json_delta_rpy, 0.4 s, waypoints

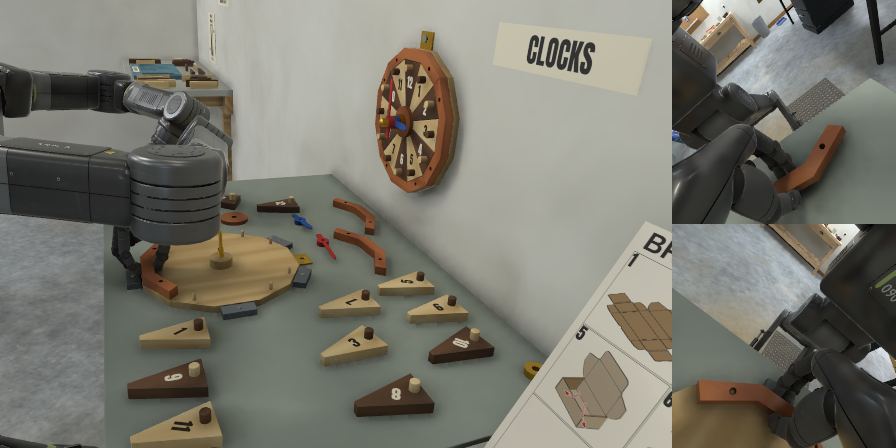R 295 -100 28, -1 0 -100, -100 -2 1, 15, tips 15 29 124, 23 59 125, 6 59 125, -10 43 56, -22 42 51. L 303 203 20, 0 0 -100, 100 3 0, 17, tips 15 -28 125, 24 -59 126, 7 -60 126, -10 -40 66, -22 -39 60. Base. Camera 276 -943 455, 36 85 -39, 93 -36 5

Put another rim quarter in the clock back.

{"right": {"position": {"x": 0.0, "y": -0.1, "z": 3.5}, "grip": 0.22, "thumb": {"thumb_x": 0.3, "thumb_y": -3.1, "thumb_z": 0.2}, "index": {"index_x": 0.0, "index_y": 3.7, "index_z": 0.1}, "middle": {"middle_x": 0.0, "middle_y": 3.8, "middle_z": 0.2}, "ring": {"ring_x": -0.1, "ring_y": 0.2, "ring_z": -0.1}, "little": {"little_x": 0.7, "little_y": -0.8, "little_z": 0.7}}, "left": {"position": {"x": 23.2, "y": -33.8, "z": 30.7}, "rotation": {"roll": -0.1, "pitch": 0.1, "yaw": 17.4}, "grip": 0.01, "thumb": {"thumb_x": 1.5, "thumb_y": -17.1, "thumb_z": -4.5}, "index": {"index_x": -1.9, "index_y": 8.5, "index_z": -3.0}, "middle": {"middle_x": -1.0, "middle_y": 6.7, "middle_z": -3.4}, "ring": {"ring_x": 0.0, "ring_y": -0.4, "ring_z": -5.0}, "little": {"little_x": 1.0, "little_y": -0.6, "little_z": -3.1}}, "base": {"forward": 0.0, "left": -0.1, "turn_left": 0.0}}
